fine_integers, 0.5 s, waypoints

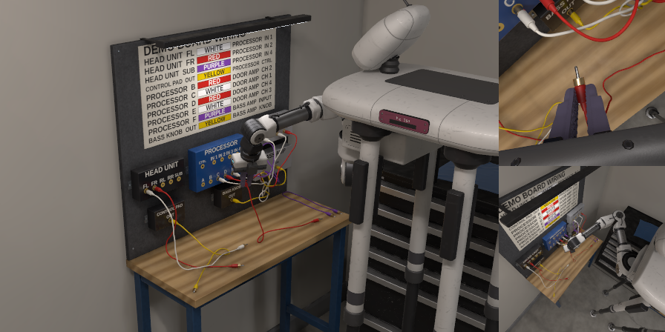R 669 40 229, 33 -17 -93, -46 -89 0, 11. Camera -781 1483 1117, 65 -66 -38, -71 -71 0
66942,4046,22895,29175,-7025,5536,1130

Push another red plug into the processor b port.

73989,8490,20748,30932,31,5979,0
